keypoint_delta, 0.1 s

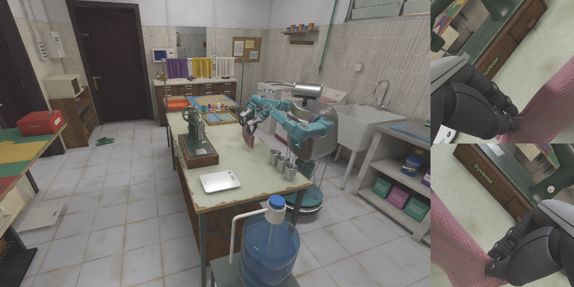R 240 616 1528, -1 100 -1, -92 -1 -39, 0, tips 15 35 125, 21 50 125, 4 51 125. L 273 615 1358, -1 100 0, 100 1 6, 0, tips 15 -37 125, 22 -51 126, 5 -51 125. Base. Camera 1576, 0 46 89, 100 -1 0

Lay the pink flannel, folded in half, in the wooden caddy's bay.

R499500501497500497505501501t503533486i498479490m501490495 L499500501506500499497500498t503467485i496520490m500510494 B501450504
